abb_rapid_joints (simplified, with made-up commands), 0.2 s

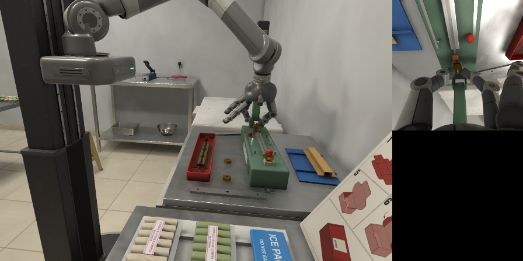R joints -39 60 -45 96 56 67 128, 645 152 105, 5 31 -95, -99 16 0, 13, tips 0 -19 176, 30 120 161, 0 18 178, -30 124 157. Torso joints 944. Base. Camera 499 -794 366, -9 94 -32, 99 11 3
MoveAbsJ [-38.8,59.8,-44.9,96.1,56.3,67.1,128.0], v10, fine, tool0;
g_MoveTo 13.3;
Set_thumb [0.0,-18.7,175.6];
Set_index [30.3,119.6,161.5];
Set_middle [0.0,17.9,178.1];
Set_ring [-30.3,124.4,156.5];
Set_torso [944.4];
Set_base [0.0,0.0,0.0];

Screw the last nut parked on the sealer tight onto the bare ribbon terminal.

MoveAbsJ [-46.8,60.5,-50.5,103.3,69.1,60.1,150.2], v200, fine, tool0;
g_MoveTo 13.8;
Set_thumb [0.0,-20.7,176.6];
Set_index [30.3,122.6,158.5];
Set_middle [0.0,16.7,178.0];
Set_ring [-30.3,124.5,156.5];
